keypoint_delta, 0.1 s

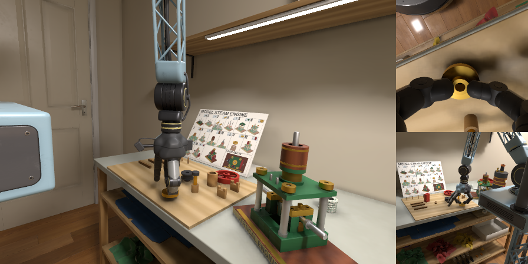R -73 262 556, 1 100 -1, -29 2 96, 15, tips 0 -22 158, 30 105 171, 0 16 160, -30 105 171. Camera 1096, 1 15 99, 100 -5 0

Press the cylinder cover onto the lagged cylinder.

R500488500496500514504500487t500519488i500494504m500470479r500492504
